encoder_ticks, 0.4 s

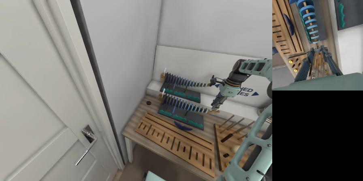R joints 19 39 15 73 -11 69 -94, 609 -113 211, 0 -1 -100, 100 -1 0, 29. Torso joints 353. Base. Camera -4 173 699, 69 34 -64, 44 -90 0
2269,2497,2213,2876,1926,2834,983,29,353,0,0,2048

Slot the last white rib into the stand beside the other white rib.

2279,2509,2217,2900,1932,2797,974,19,353,0,0,2048
